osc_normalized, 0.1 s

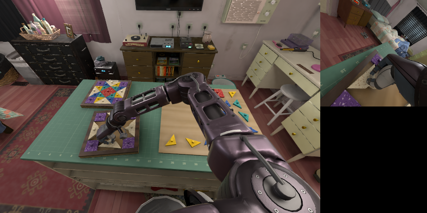R 455 46 891, 0 -1 -100, 26 97 -1, 3, tips 13 27 104, 13 48 106, 5 37 60, -8 34 53, -18 33 48. Base. Head -28 48. Camera 116 -34 1422, 59 -32 -74, -47 -88 0

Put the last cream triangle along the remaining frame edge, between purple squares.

[-0.018, 0.012, -0.003, 0.001, 0.006, 0.087, 1.00, 0.000, 0.000, 0.000, 0.000, 0.000, 0.000, 0.000, 0.000, 0.000, 0.000, 0.000, 0.000, 0.000, 0.000, 0.000, 0.000, 0.000, 0.000, 0.000, 0.000]
